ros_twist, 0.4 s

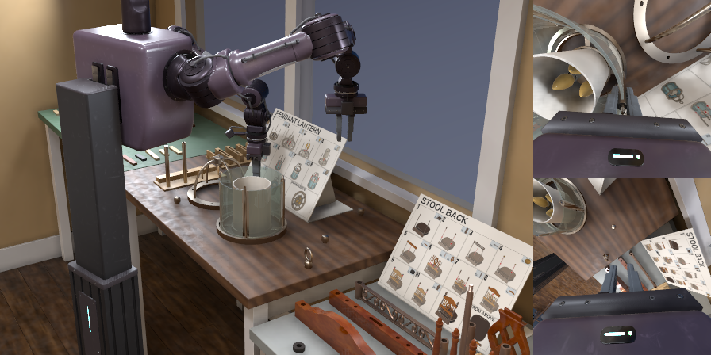R 499 -333 367, 0 0 -100, 68 -74 0, 18. L 520 25 144, 0 0 -100, 84 55 0, 13. Base. Camera -988 -1392 990, 68 62 -38, 67 -74 0

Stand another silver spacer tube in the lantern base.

right_twist: {linear: {x: 0.000, y: 0.000, z: 0.000}, angular: {x: 0.00, y: 0.00, z: 0.00}}
right_gripper: {position: 0.018}
left_twist: {linear: {x: 0.000, y: 0.003, z: -0.002}, angular: {x: 0.00, y: 0.00, z: 0.02}}
left_gripper: {position: 0.024}
cmd_vel: {linear: {x: 0.000, y: 0.000}, angular: {z: 0.000}}
